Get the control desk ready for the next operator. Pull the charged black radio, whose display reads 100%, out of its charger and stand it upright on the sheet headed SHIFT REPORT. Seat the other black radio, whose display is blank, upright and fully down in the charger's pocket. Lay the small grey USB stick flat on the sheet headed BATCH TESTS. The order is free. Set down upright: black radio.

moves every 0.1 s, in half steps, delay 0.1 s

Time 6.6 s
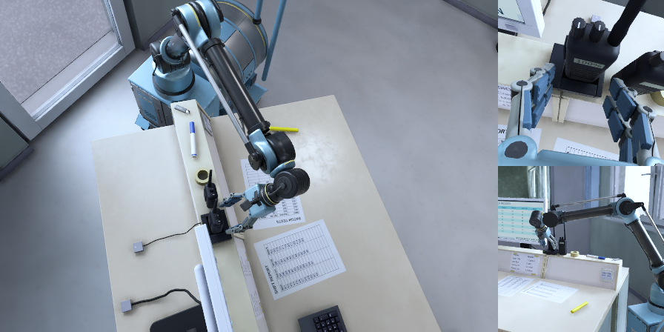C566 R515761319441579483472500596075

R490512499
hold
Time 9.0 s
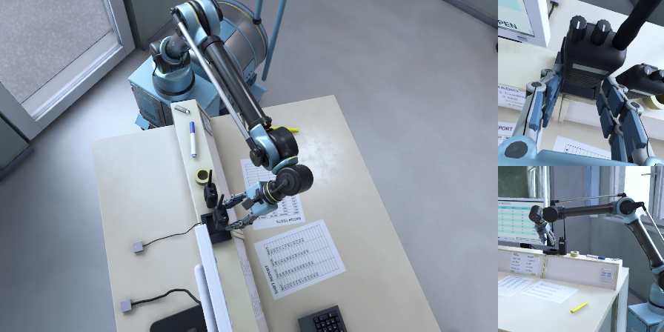C566 R520751319441578480467499594055

R597504496498476500500
R603510495500472500500
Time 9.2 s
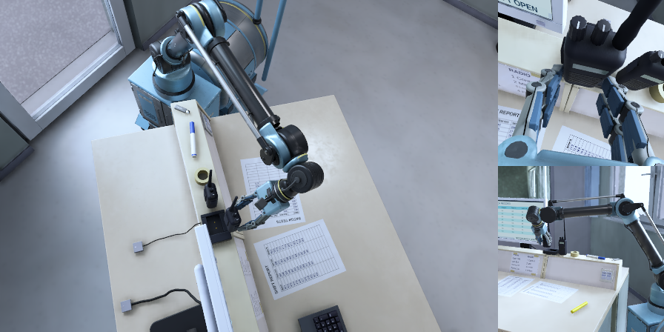C566 R533752318444578473456500590055

R603520493500470500500
R599528491498470500500
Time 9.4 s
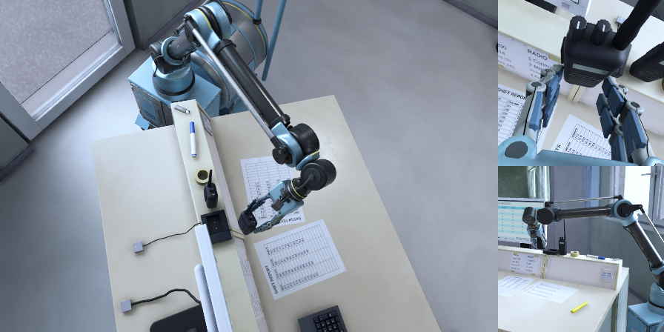C566 R544755317447578467446500584055

R595538490498470500500
R593546488500470500500
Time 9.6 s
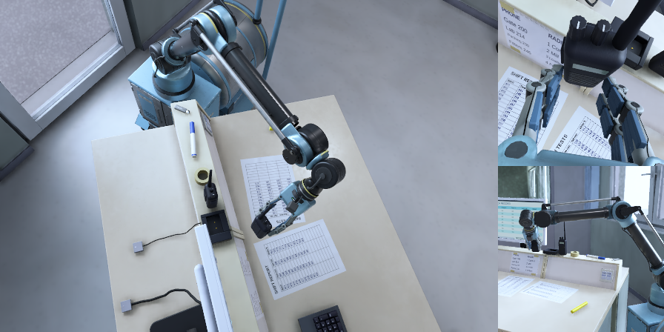C566 R552758316450578462440500580055

R588552486500470500500
R584562485500470500500
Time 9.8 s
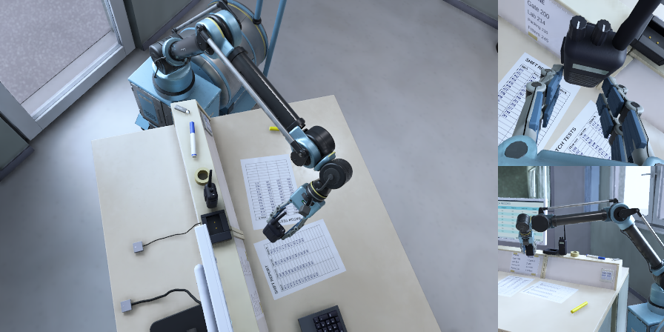C566 R564766313456578456429499570055

R578566485498470500500
R576570485498470500500
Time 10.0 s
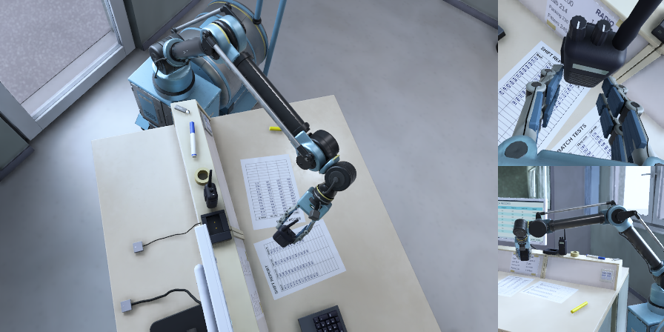C566 R570771312460578452423499564055

R574570482500470500500
R572572482500470500500
